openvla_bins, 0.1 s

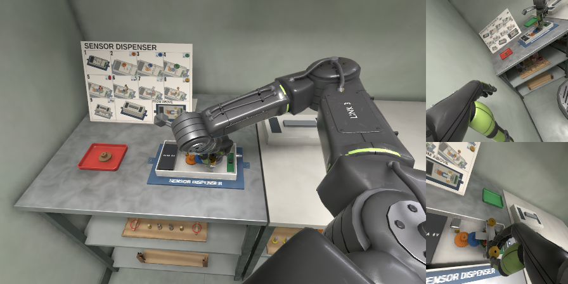R -6 51 615, -2 70 71, 53 -59 61, 19, tips 13 29 124, 24 63 126, 6 64 125, -10 43 56, -22 42 51. L -480 281 106, 0 71 71, 7 71 -70, 96, tips 15 12 123, 21 -106 124, 4 -106 125, -13 -107 122, -28 -104 102. Base. Head -36 45. Camera 1348, 0 -71 -71

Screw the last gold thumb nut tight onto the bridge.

128 128 128 128 144 144 11 128 128 128 128 128 128 128 128 128 128 128 128 128 128 128 128 128 128 128 128 128 255 128 128 128 128 128 128 128 128 128 128 128 128 128 128 128 128 128 128 128 128
